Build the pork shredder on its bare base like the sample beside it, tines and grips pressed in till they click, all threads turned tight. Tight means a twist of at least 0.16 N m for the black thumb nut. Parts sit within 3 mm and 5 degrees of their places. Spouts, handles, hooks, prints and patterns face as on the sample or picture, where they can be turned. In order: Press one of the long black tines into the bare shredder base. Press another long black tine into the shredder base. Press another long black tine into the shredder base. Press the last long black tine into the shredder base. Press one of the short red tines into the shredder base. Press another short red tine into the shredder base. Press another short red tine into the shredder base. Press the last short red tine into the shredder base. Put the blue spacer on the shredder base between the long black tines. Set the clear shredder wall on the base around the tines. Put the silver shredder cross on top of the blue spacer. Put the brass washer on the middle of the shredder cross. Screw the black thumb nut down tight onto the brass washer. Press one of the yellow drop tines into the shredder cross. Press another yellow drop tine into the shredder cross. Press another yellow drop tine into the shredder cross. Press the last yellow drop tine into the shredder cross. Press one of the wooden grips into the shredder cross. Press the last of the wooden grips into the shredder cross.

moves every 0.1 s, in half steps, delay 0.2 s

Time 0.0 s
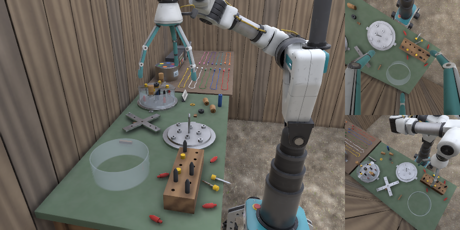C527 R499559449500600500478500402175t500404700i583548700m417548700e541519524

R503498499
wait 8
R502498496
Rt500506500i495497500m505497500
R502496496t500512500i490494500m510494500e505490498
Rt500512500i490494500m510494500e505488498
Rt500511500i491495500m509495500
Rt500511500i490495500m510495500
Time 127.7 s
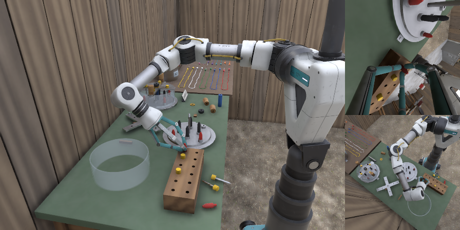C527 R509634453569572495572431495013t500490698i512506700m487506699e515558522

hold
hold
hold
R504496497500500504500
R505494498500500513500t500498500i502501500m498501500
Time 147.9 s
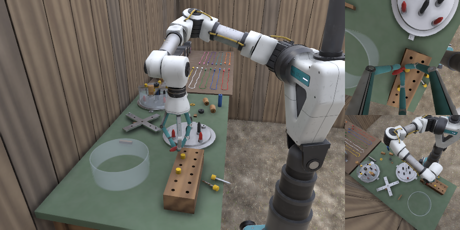C527 R501628450500600500594500465016t500487699i512508699m487507699e525533533

R436500609502464501500
R436500609502464501500
R438500610502464501500e537520557
R438500610500464500500e537518553
R443506604500466500500
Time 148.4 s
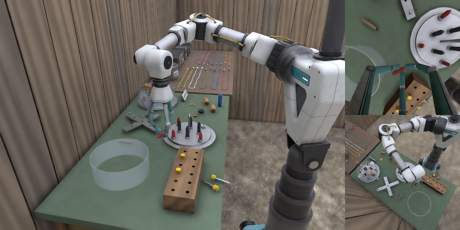C527 R488629473500600500599500489016t500487699i512508699m487507699e531538547

R450516589502470501500
R463542565501478503500
R478564538501486503500
R490578517
R497576505
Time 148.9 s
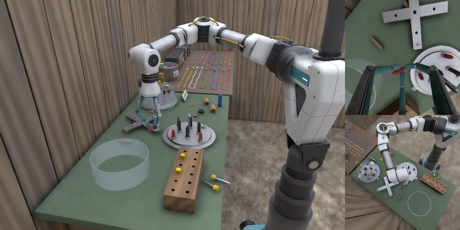C527 R477634493500600499599500511016t500487699i512508699m487507699e538543555

R500564500
R504550497
R502534496
R504524497i496496499m505497499
hold
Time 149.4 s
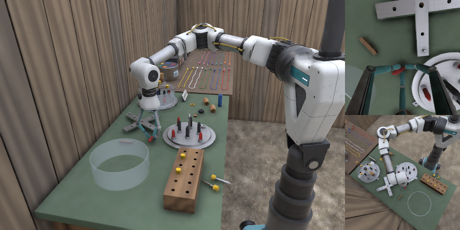C527 R476650494500600500599500512016t500487699i512508699m487507699e536551555

hold
hold
Rt500502500i497498499m503498499
Rt500501500i499499500m501499500
Rt500500499i501500500m499500500
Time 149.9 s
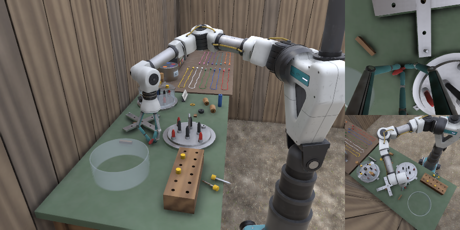C527 R476651494500600500599500512015t500486699i512507699m488507699e536551555

Rt500499500i501501500m499501500
Rt500498500i502501500m498501500
Rt500497500i502501500m498501500
Rt500498500i503502500m498501500
Rt500498501m498501500
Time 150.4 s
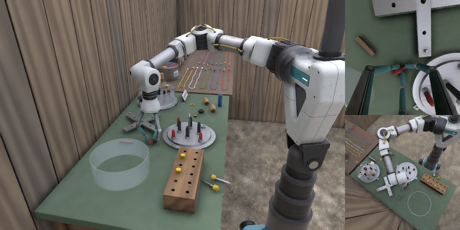C527 R476651494500600500599500512020t500484699i514508700m486509700e536551555

hold
hold
R501480498t500499500e499490497
R502464496503500499500
R501454494508500497500
R502458492513500495500
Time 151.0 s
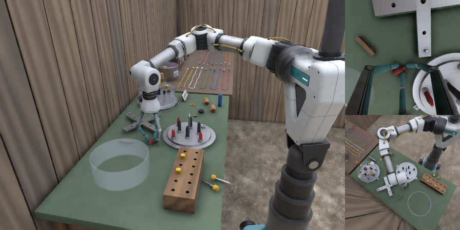C527 R476651494500600500599500512025t500481700i517509700m483510700e536551555

R497470488522500490500
R496480485533500487500
R496490480541500484500
R494496480543500483500
R495498478543500483500
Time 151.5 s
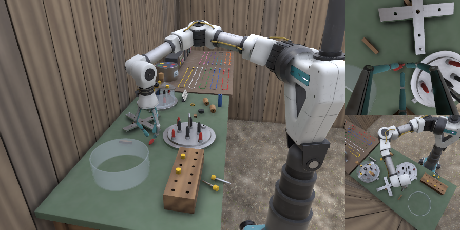C527 R476643494506599515599492512026t500481700i517509700m483510700e527544543

R494500480543500483500
R496500480543500484500
R495500482538500485500
R498500486529500489500
R500500491521500492500
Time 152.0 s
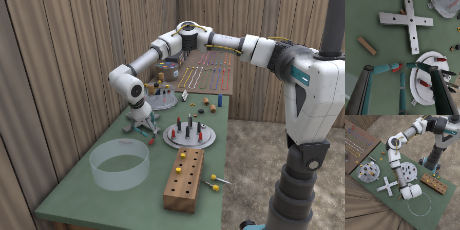C527 R475643492518589542597477507026t500481700i517509700m483510700e517545523

R500498496512498497500
hold
hold
hold
R504510497
